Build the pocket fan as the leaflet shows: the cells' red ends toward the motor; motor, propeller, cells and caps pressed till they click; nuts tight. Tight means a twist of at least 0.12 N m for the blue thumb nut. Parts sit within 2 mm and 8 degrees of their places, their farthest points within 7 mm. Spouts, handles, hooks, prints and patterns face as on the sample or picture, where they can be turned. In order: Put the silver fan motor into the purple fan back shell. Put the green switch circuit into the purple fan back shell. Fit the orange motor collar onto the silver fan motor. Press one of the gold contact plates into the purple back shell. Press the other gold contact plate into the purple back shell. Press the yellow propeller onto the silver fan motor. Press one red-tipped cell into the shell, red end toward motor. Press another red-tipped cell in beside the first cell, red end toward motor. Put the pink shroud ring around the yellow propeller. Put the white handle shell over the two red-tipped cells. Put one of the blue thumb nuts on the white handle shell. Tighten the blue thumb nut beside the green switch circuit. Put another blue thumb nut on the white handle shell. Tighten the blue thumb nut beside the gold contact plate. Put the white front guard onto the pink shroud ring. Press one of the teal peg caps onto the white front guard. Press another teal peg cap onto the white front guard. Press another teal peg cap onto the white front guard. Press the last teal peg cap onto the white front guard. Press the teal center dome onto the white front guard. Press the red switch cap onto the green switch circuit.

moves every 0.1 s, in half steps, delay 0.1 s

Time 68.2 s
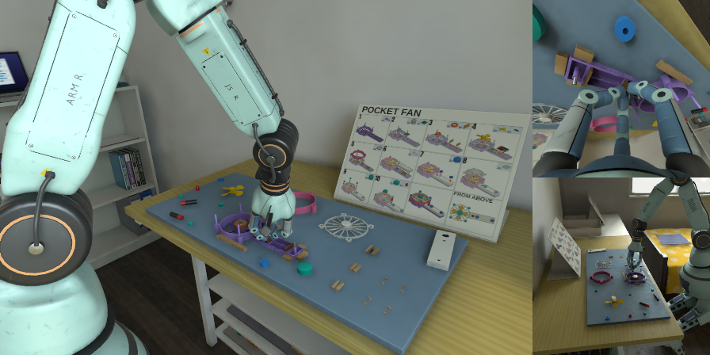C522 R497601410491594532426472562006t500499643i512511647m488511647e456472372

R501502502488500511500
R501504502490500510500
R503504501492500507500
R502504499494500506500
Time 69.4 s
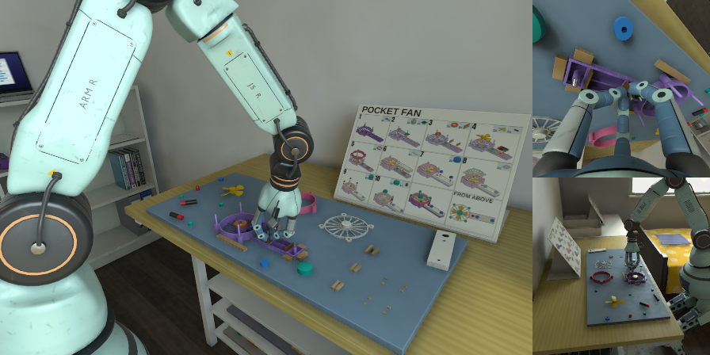C522 R498602410481596521429472565006t500501642i511512647m488512647e461475375

R500512500
Ri496486496m504486496
R500504500
R500500500t500514490
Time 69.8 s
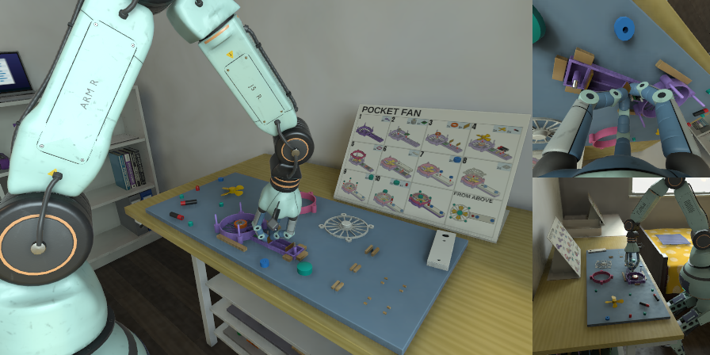C522 R498603410481596521429472565008t500503640i511513647m489513647e461475375

R500500500i496485495
hold
hold
R497500502496500497500t500507495i497494498m503494498
R494498506494500494500t500500499i500500501m501500500
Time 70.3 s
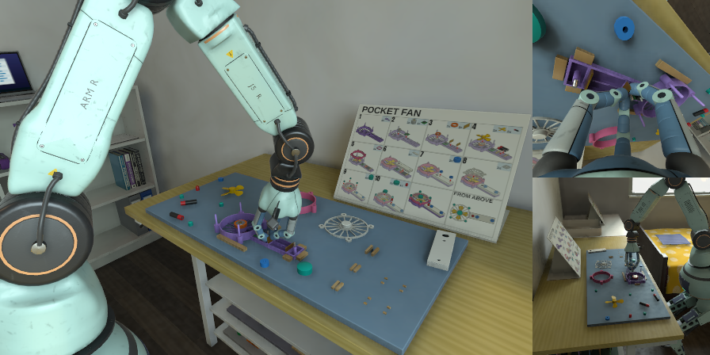C522 R498603410481596521429472565009t500503641i511513647m489513648e461475375

R491496508490500490500t500498500i502501500m498501500
R491494508483500486500t500496500i504502499m496502499
R491492508481500483500t500490502i505500499m495500499
R493494508480500481500t500485504i505498499m495498499
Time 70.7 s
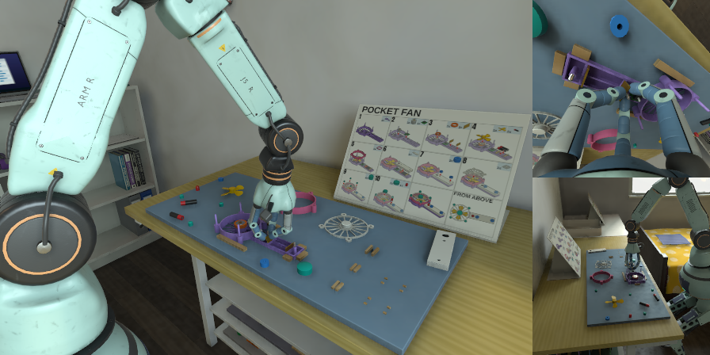C522 R497602411488598513428482567010t500499641i512515648m487515648e457474376

R495496507485500485500t500487505i502496500m498496500
R498498505489500488500i499495500m501495500
hold
hold
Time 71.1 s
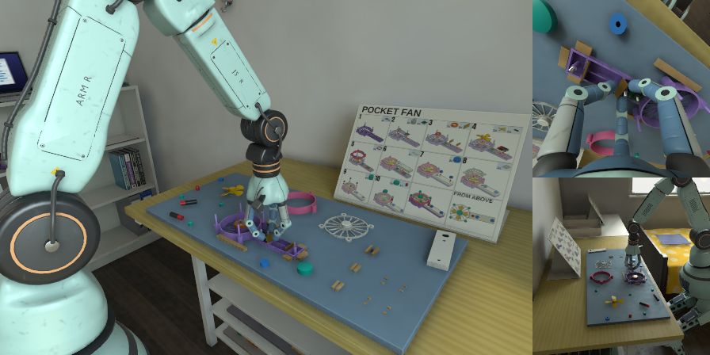C522 R496601412499600501427499568021t500484646i516511647m483511647e453472377

R500500500t500499500i498497499m502498499
Rm502497499
Ri498497499
Rm502498499
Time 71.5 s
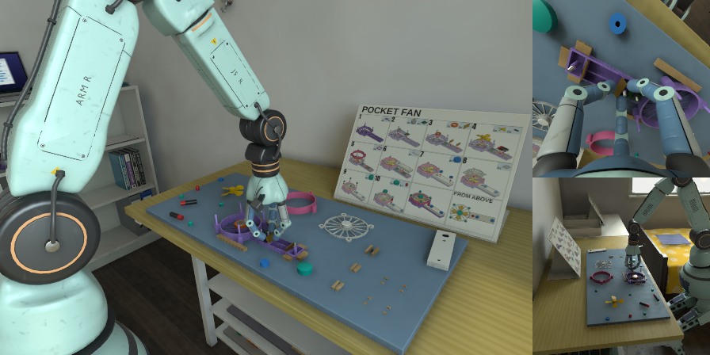C522 R496601412500600500427500568019t500483646i515509647m485509647e453472377

Rm502498499
Ri499498499
R502500499
R503500496
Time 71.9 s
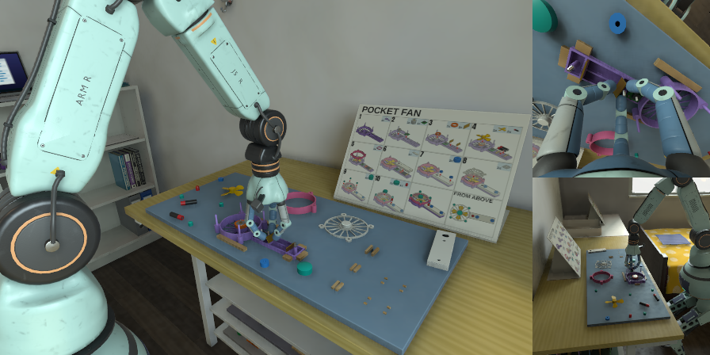C522 R496601412500600500427500568018t500483646i515508647m485509647e453472377

R503502496
R503502498
R503502498
R503502498m500499500
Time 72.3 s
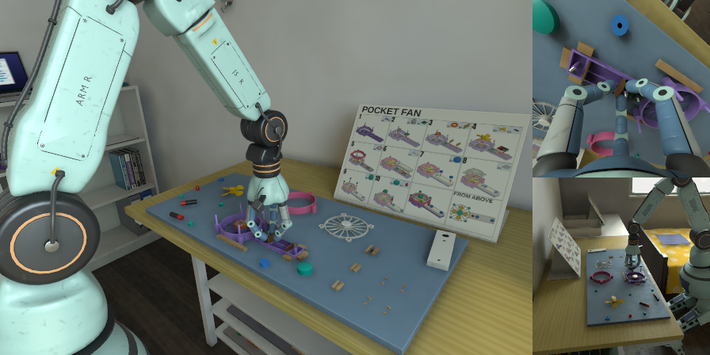C522 R497601411500600500427500568017t500483646i514508646m486508646e453472377

Ri500501500m499501500
R502500499
hold
hold
R498498501t500502500i499499500m501499500
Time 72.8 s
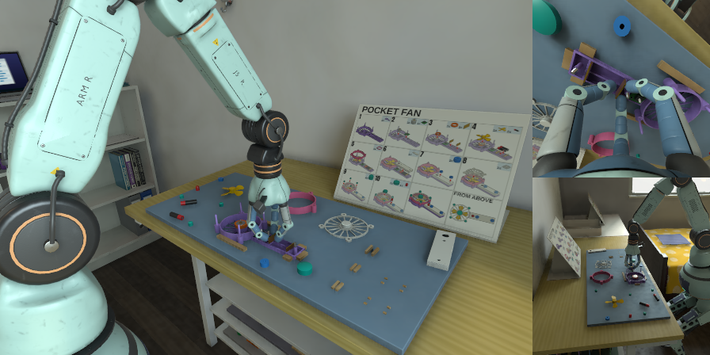C522 R497602411500600500427500568017t500483646i514508646m486508646e454473377

R497494502t500502499i497498499m503498499
R498490501t500509496i489494494m511494494
R500488500t500502499i497499499m503498499
R502488499t500508497i490494495m510494495
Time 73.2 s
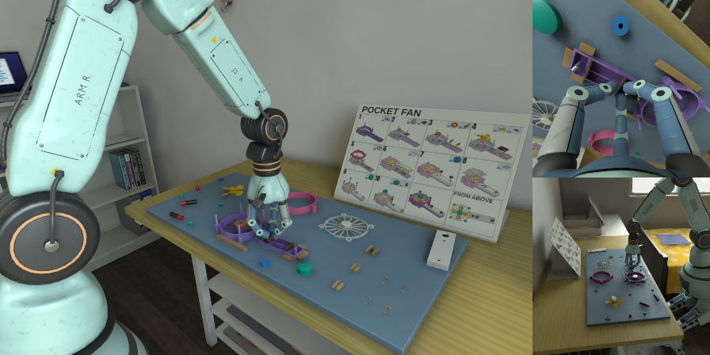C522 R497600411500600500427500568005t500488644i508505643m491505643e453472377

R503490498t500498502i502501502m498501502
R507492496t500506498i492496496m508496496
R509496492t500495502i505503503m495504503
R508500493t500503499i496498499m504498499
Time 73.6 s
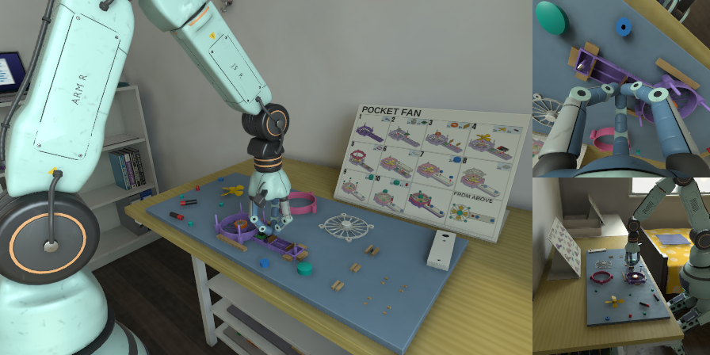C522 R498598411500600500427500568000t500491644i506503643m493503643e452471376

R504502495t500496502i504503503m496503503
Rt500503499i497498498m503498498
R500502500t500497502i504503502m496502502
Rm497502502
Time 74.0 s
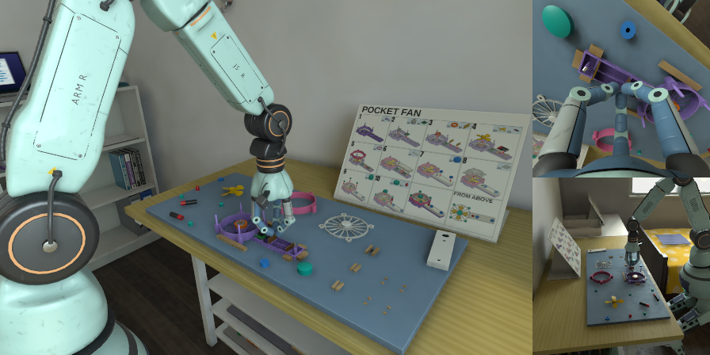C522 R499598410500600500427500568002t500490645i507504644m492504644e452471375

hold
hold
hold
R497502499
R497506499
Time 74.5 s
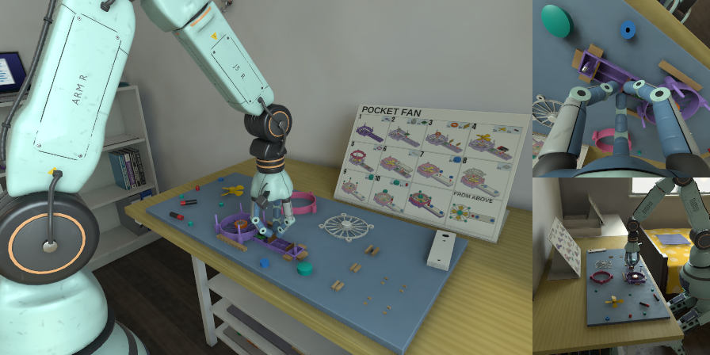C522 R499599410500600500427500568009t500487647i511506646m489506647e452471376

R500506500
R501506502
R500506500
R500506500
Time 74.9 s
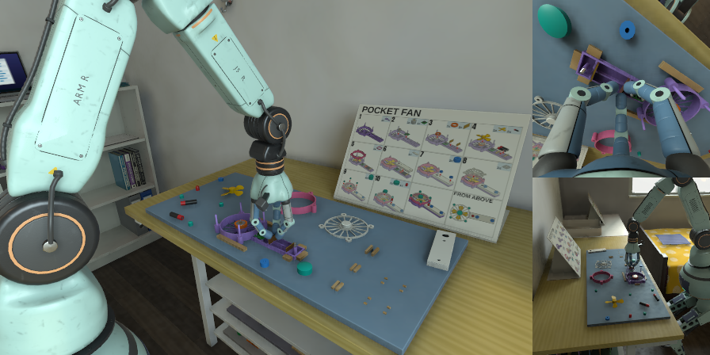C522 R499600410500600500427500568009t500487647i511506646m489506647e453472376

R500506500
Ri501500501
hold
Rm499501500
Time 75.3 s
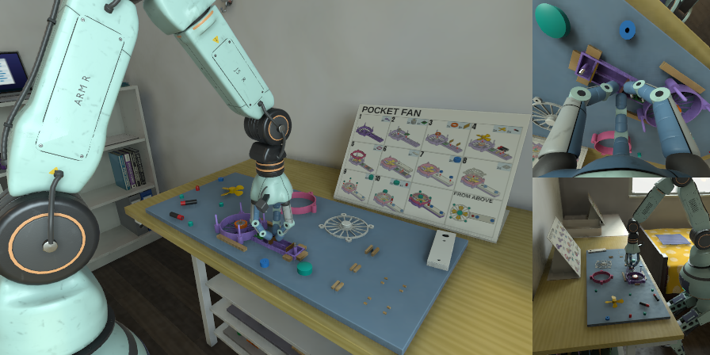C522 R499600410500600500427500568009t500487647i511506646m489506646e453472376

hold
R500502500
R500506500
R500510500i502500501
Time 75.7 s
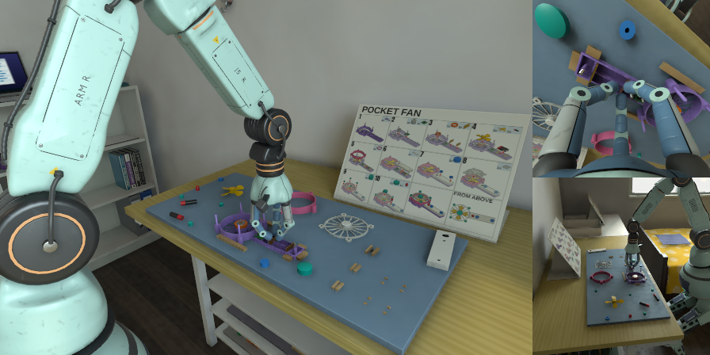C522 R499601410500600500427500568010t500487647i511506646m489507646e453472376

R500512500
R502516499i502501501m500500501
hold
Ri502502502
R501510497i502502502
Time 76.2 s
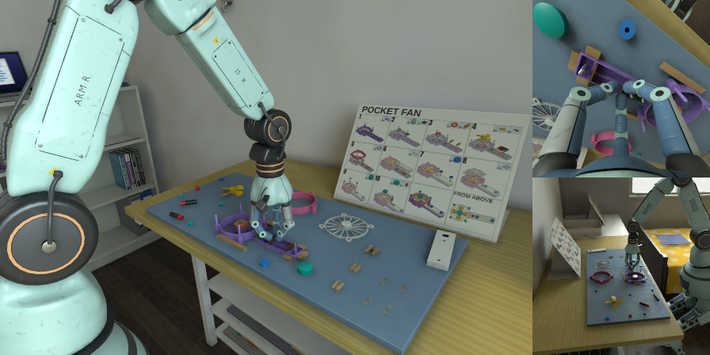C522 R499601410500600501427499568009t500487647i511506646m489506646e454472377

R499506498m499501502
R500504500i502502502
R500500500
hold
Rm498500501
